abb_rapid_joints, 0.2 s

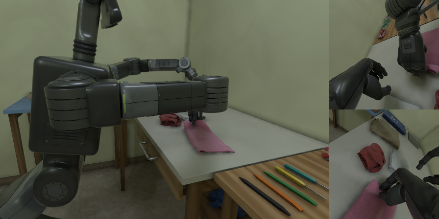R joints 103 -2 -94 65 108 -57 -26, 519 170 841, -1 -6 -100, 4 100 -6, 1, tips 14 36 124, 21 52 126, 5 52 126, -12 47 122, -28 49 109. L joints 116 55 -101 84 117 -55 -28, 602 258 927, 6 -7 -100, -64 77 -9, 28, tips 15 -25 124, 21 -68 125, 4 -69 125, -12 -69 122, -28 -71 109. Torso joints 173. Base. Camera 136 -632 1139, 27 93 -26, 96 -27 4
T_ROB_R: MoveAbsJ [102.7,-1.7,-93.7,64.7,107.9,-56.8,-26.0], vmax, fine, tool0;
T_ROB_R: g_MoveTo 1.1;
T_ROB_R: Set_thumb [14.1,35.9,123.7];
T_ROB_R: Set_index [21.1,51.9,126.1];
T_ROB_R: Set_middle [4.6,52.1,126.1];
T_ROB_R: Set_ring [-12.3,46.9,121.6];
T_ROB_R: Set_little [-28.1,48.7,109.1];
T_ROB_L: MoveAbsJ [116.0,55.4,-100.8,83.6,117.1,-54.7,-28.1], vmax, fine, tool0;
T_ROB_L: g_MoveTo 28.2;
T_ROB_L: Set_thumb [15.3,-25.4,124.1];
T_ROB_L: Set_index [21.2,-68.4,124.9];
T_ROB_L: Set_middle [3.8,-68.9,125.0];
T_ROB_L: Set_ring [-12.2,-68.9,121.8];
T_ROB_L: Set_little [-27.9,-71.1,109.0];
Set_torso [172.8];
Set_base [0.0,0.0,0.0];

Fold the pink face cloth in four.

T_ROB_R: MoveAbsJ [102.0,-2.9,-94.0,63.0,107.5,-56.9,-26.4], vmax, fine, tool0;
T_ROB_R: g_MoveTo 0.0;
T_ROB_R: Set_thumb [19.2,67.5,109.0];
T_ROB_R: Set_index [19.0,29.8,116.1];
T_ROB_R: Set_middle [5.0,42.1,120.5];
T_ROB_R: Set_ring [-12.2,46.9,121.2];
T_ROB_R: Set_little [-28.0,48.6,109.1];
T_ROB_L: g_MoveTo 28.3;
T_ROB_L: Set_thumb [15.1,-24.7,124.0];
T_ROB_L: Set_index [21.3,-68.3,125.0];
T_ROB_L: Set_little [-27.9,-71.3,109.0];
